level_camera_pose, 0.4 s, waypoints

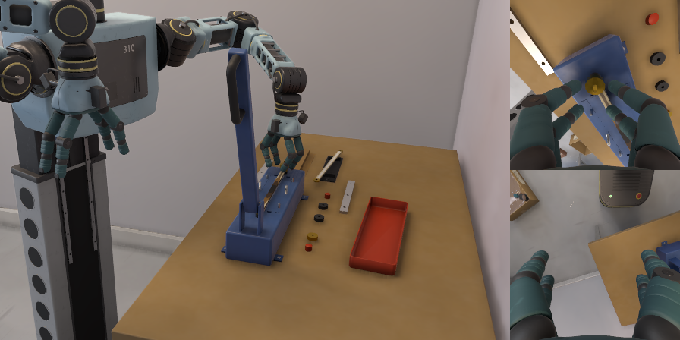R -269 336 854, 0 100 0, 57 0 82, 112, tips 19 -66 131, 19 66 131, -19 66 131, -19 -66 131. L 84 539 1353, -6 100 -7, 75 0 -66, 32, tips 18 24 131, 19 -24 131, -19 -23 131, -19 24 131. Base. Camera 640, 1 38 92, 100 -3 0
R433584464500600500557500582112t500500500i500500500m500500500r500500500 L521635588494600493575500434032t500500500i500500500m500500500r500500500 B500500500

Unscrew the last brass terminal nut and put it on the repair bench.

L520635593491600502482500402032i500499500
